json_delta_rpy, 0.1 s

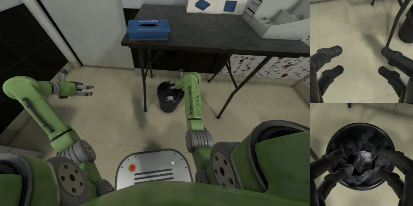R 648 -240 419, 63 5 -77, 9 -100 1, 54, tips 19 -35 146, 18 35 147, -18 36 147, -18 -35 147. L 557 345 551, 61 -29 -73, -43 -90 0, 60, tips 18 38 146, 18 -38 147, -18 -38 147, -18 38 147. Base. Head -7 56. Camera 103 -8 1011, 55 -7 -83, -12 -99 0

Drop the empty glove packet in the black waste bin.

{"right": {"position": {"x": -16.8, "y": -1.4, "z": 10.9}, "rotation": {"roll": 0.1, "pitch": -0.7, "yaw": 0.0}, "grip": 0.44}}
